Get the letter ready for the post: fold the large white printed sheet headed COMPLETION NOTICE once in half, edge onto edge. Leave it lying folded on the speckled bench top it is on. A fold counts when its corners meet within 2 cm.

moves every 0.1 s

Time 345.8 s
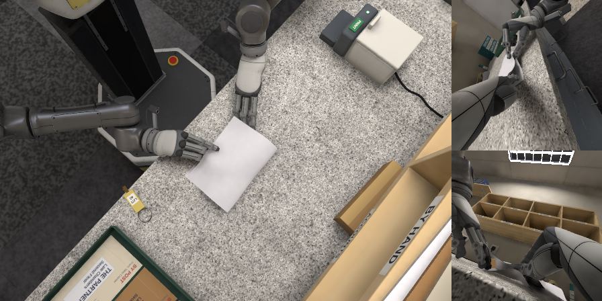C577 R485725307593532483528407478000t517540636i518554635m507548568r488547560e350699316 L511736348530595496530495595040t530395601i529345604m505334610r481344605e562637419

R500508500502500503500t502518494
R500507500502500503500t502518494
R499506501502500503500t502518494
R499504501t502518494
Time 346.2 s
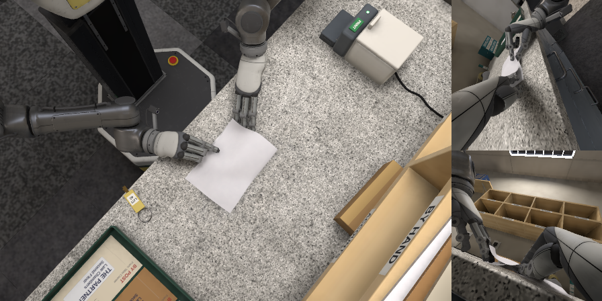C577 R485728307592537484532408476000t517540636i518554635m507548568r488547560e350699318 L511736348530595496530495595040t530395601i529345604m505334610r481344605e562637419

Rt502518494
Rt502518494
Rt502518494
Rt502518494
Rt502518494
Rt502518494
Rt502518494
Rt502518494 L500499502
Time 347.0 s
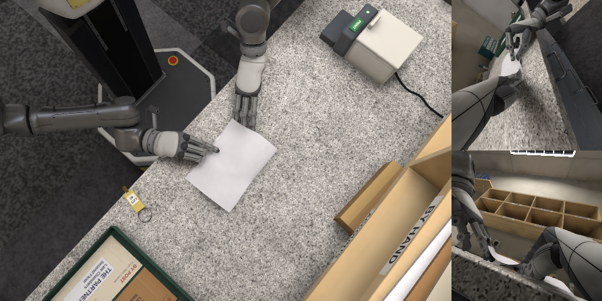C577 R485728307591537484533409476000t517540636i518554635m507548568r488547560e350699318 L511736348530595496530495595040t530395601i529345604m505334610r481344605e562637419

Rt502518494 L500497502
Rt502518494 L502496504i502504504
Rt502518494 L503495506i501503503
Rt502518494 L505495509
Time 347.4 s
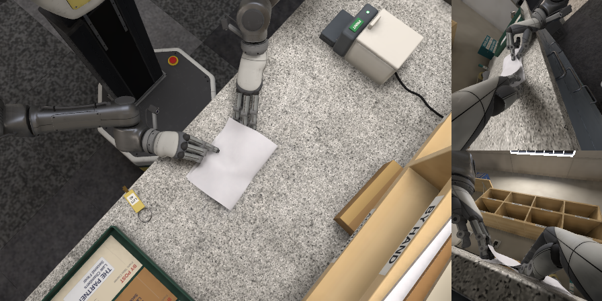C577 R485728307591537483533409476000t517540636i518554635m507548568r488547560e350699318 L512734350531595497530494595038t530395601i531348608m505334610r481344605e562636420

Rt502518494 L507496511i499498499
Rt502518494 L510496514i498497497e503490514
Rt502518494 L511494516i498498497e504487517
Rt502518494 L511486516i498500499e504483519
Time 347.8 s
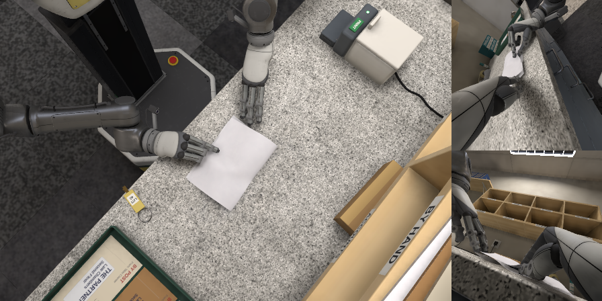C577 R485728307591537484533409476000t517540636i518554635m507548568r488547560e350699318 L516732355531595497530493595038t530395601i530348608m505334610r481344605e563632427

Rt502518494 L508480514499501499500i499501500e504480518
Rt502518494 L504479509496505495500i500497496e502485514
Rt502518494 L500483503494508490500e501495510
Rt502518494 L500486500492510488500e499503512
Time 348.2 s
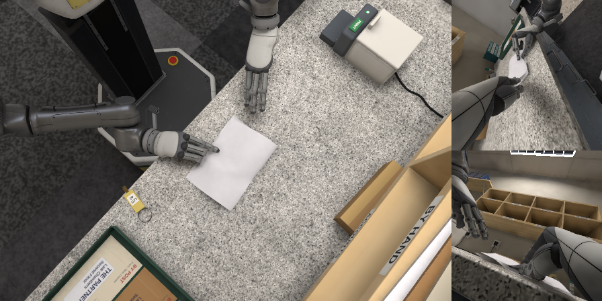C577 R485728307591537484533409476000t517540636i518554635m507548568r488547560e350699318 L519724359537592490536496593038t530395601i528349610m505334610r481344605e564626433

Rt502518494 L502487498491511487500e497509518
Rt502518494 L503488496491511487500e497509517
Rt502518494 L504490493491511487500e499505511
Rt502518494 L506492490490511487500e499503504
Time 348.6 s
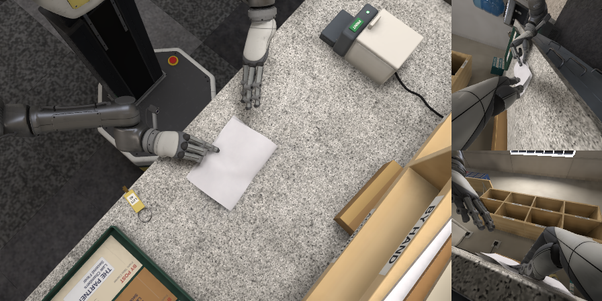C577 R485728307591537484533409476000t517540636i518554635m507548568r488547560e350699318 L521719356550582471550500587038t530395601i529348609m505334610r481344605e563629439

Rt502518494 L507494488490511487500
Rt502518494 L507496485491511487500
Rt502518494 L507498485492510488500
Rt502518494 L504499490495506493500
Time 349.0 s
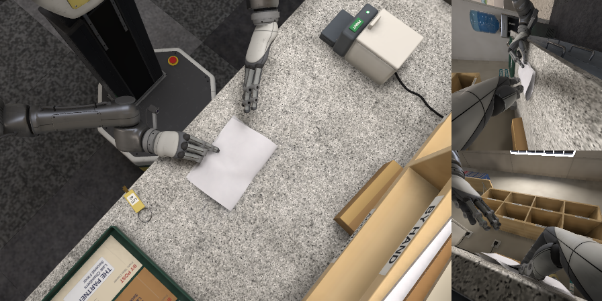C577 R485728307591537483533409476000t517540636i518554635m507548568r488547560e350699318 L525717349558566453563500578038t530395601i529348609m505334610r481343605e563631439

Rt502518494
Rt502518494 L499499500
Rt502518494
Rt502518494
R500498500499499498500t502518494
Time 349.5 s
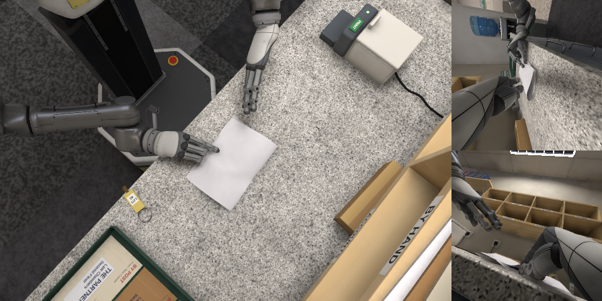C577 R485728307591537483533409476000t517540636i518554635m507548568r488547560e350699318 L525717348558565451564500576038t530395601i529348609m505334610r481344605e563631439

R499497500499499497500t502518494
R500497500498500497500t502518494
R500497501498500497500t502518494
R500497501498499496500t502518494
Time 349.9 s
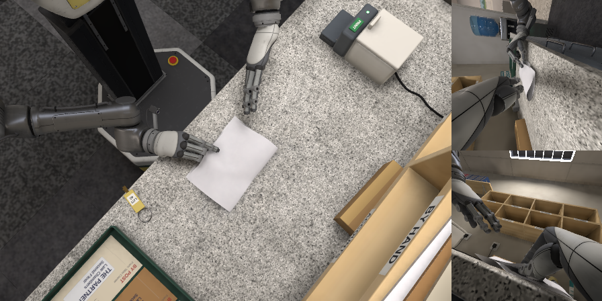C577 R485727307593533483529407478000t517540636i518554635m507548568r488547560e350699317 L525717348558565451564500577038t530395601i529348609m505334610r481344605e563631439

R499497501498499496500t502518494
Rt502518494
R500499500t502518494
Rt502518494
Rt502518494
Rt502517495i502487495
Rt501512496i501493497m500500503r501499502
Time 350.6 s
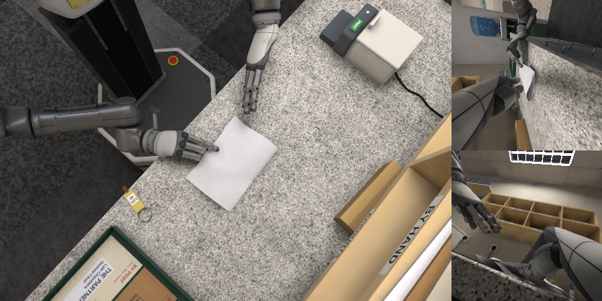C577 R485726307593532482528406479000t517540636i518554635m507548568r488547560e351699316 L525717348558565451564500577038t530395601i529348609m505334610r481344605e563631439

R499500500t500502498i499504500m500499506r501497507
Rt500497498i499510500m500499511r500498507
Rt500496499i499511500m500499508r500499506
Rt499495500m500500505r500499505
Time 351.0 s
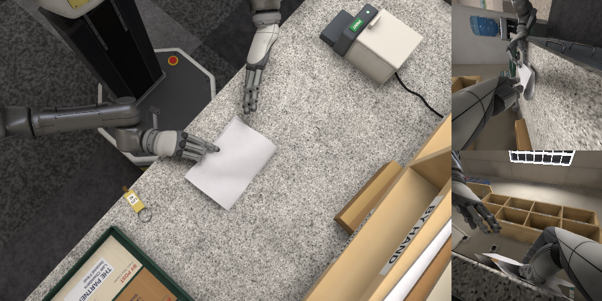C577 R484727307593532482528406479000t517538634i517562635m507547578r489544568e351699316 L525717348558565451564500577038t530395601i529348609m505334610r481344605e563631439

Ri499503500
Rt500499500r500500502
hold
hold
L502499482505503505500
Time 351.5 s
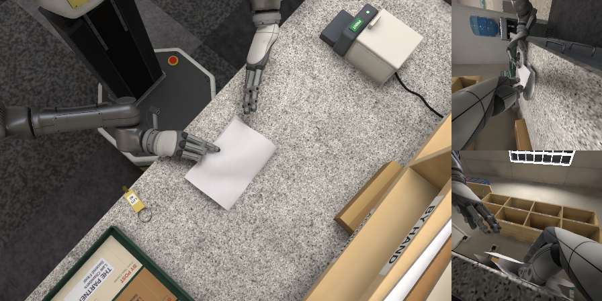C577 R484726307593532482528406479004t516536634i517565635m507547580r489543572e351699316 L525717348558565451564500577038t530395601i529348609m505334610r481344605e563631439

R500502500500500500500 L506499465510506510500e506478469
R500502499501500500500 L507498456512508513500e506473463
R500502499 L505499458512507513500
R499502500 L503499461512507513500
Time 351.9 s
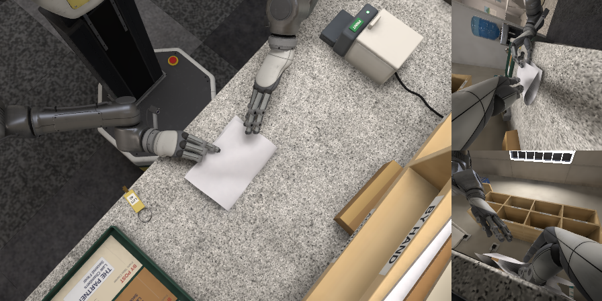C577 R485727307593533482529407478004t516536634i517565635m507547580r489543572e351699317 L527718333542580457572500570038t530395601i529348609m505334610r481344605e565622425

R499502500500499499500 L502500464512507513500
L500501466512507513500
L497502468512507512500
L494503470509505510500
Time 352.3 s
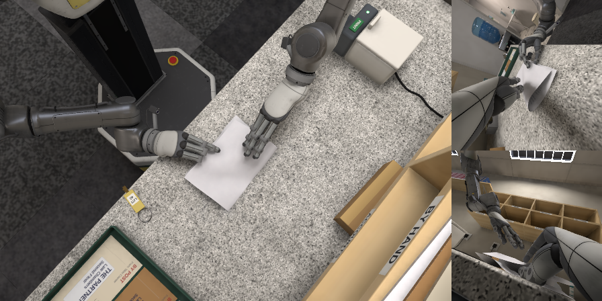C577 R484727307592534483530407478003t516537634i517565635m507547580r489543572e350699317 L527719320525591467578501563038t530395601i529348609m505334610r481344605e564620411

L492504472506503507500
L489507474503502503500
Rt500498501 L488508474501501501500
Rt499497501 L489510480
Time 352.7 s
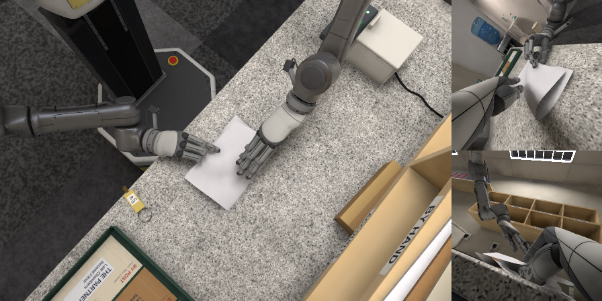C577 R484727307592534482530407478003t516537634i517565635m507547580r489543572e350699317 L523722307515595474580503559038t530395601i529348609m505334610r481344605e560623398

L492511486
R500500500 L495511494
L498511499
L500511501
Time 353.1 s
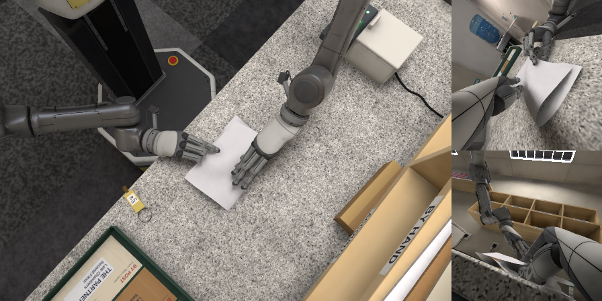C577 R484727307592534482530407478004t516536635i517565635m507547580r489543572e350699317 L521727303515595474580503559038t530395601i529348609m505334610r481344605e558628394

Rt500498500 L500512501
L499511501
L499510501
L500508500
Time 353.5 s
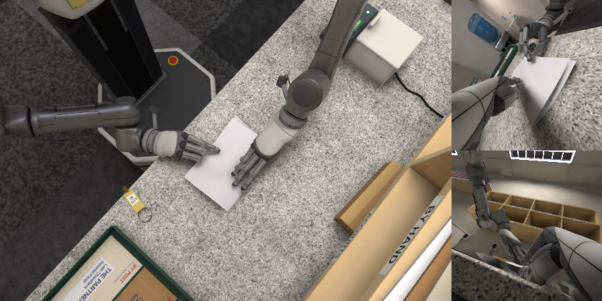C577 R484727307592534482530407478004t516536634i517565635m507547580r489543572e350699317 L521732303515595474580503559038t530395601i529348609m505334610r481344605e557633394

L500506500
L500506501
L500506501
L500505500i500497495
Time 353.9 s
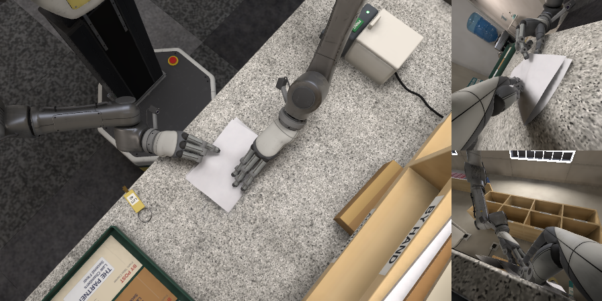C577 R484727307592534482530407478004t516536634i517565635m507547580r489543572e350699317 L521735303515595474580504559038t530395601i529348609m505334610r481344605e556635394

L500503500i500496495
L499502501i500500499
L499501501i500499498
Rt500497500 Li501499497
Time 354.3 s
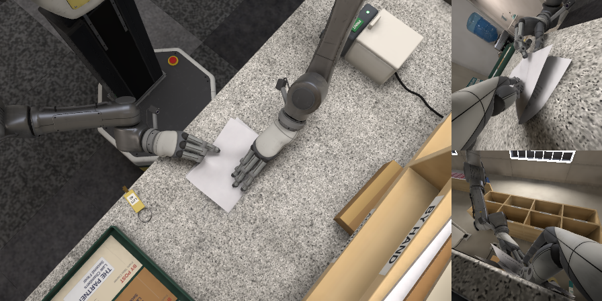C577 R484727307592534482530407478004t516536634i517565635m507547580r489543572e350699317 L521736303515595474580504559038t530395601i528348609m505334610r481344605e556637395

Li501495491
Li502495490
L500499500i501497494
L500498500i500501502m500500501
